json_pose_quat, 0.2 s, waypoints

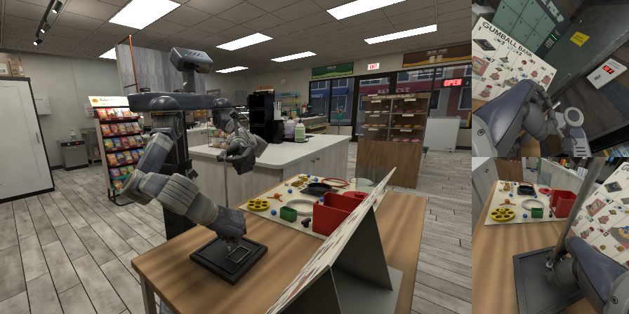R 471 -395 964, -28 32 -91, 76 65 0, 7, tips 15 33 124, 24 54 125, 6 57 125, -10 41 58, -21 40 53. L 477 -405 1180, -16 -97 -18, -99 16 2, 0, tips 18 -35 106, 19 -53 108, 6 -45 63, -10 -43 56, -22 -42 51. Base. Camera 769 -852 1314, -49 84 -22, 87 49 -4
{"right": {"position": [0.471, -0.395, 0.964], "rotation": [0.197, -0.406, -0.887, -0.091], "gripper": 0.007, "thumb": [0.015, 0.033, 0.124], "index": [0.024, 0.054, 0.125], "middle": [0.006, 0.057, 0.125], "ring": [-0.010, 0.041, 0.058], "little": [-0.021, 0.040, 0.053]}, "left": {"position": [0.477, -0.405, 1.180], "rotation": [0.492, 0.502, -0.581, 0.411], "gripper": 0.000, "thumb": [0.018, -0.035, 0.106], "index": [0.019, -0.053, 0.108], "middle": [0.006, -0.045, 0.063], "ring": [-0.010, -0.043, 0.056], "little": [-0.022, -0.042, 0.051]}, "base": [0.000, 0.000, 0.000]}

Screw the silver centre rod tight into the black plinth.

{"right": {"position": [0.474, -0.398, 0.962], "gripper": 0.000, "thumb": [0.016, 0.047, 0.120], "index": [0.022, 0.048, 0.123], "middle": [0.005, 0.049, 0.122], "ring": [-0.010, 0.041, 0.057], "little": [-0.021, 0.040, 0.052]}, "left": {"position": [0.476, -0.405, 1.179], "rotation": [0.493, 0.502, -0.580, 0.411], "thumb": [0.019, -0.039, 0.104], "index": [0.020, -0.049, 0.106], "ring": [-0.010, -0.044, 0.055], "little": [-0.021, -0.041, 0.051]}}
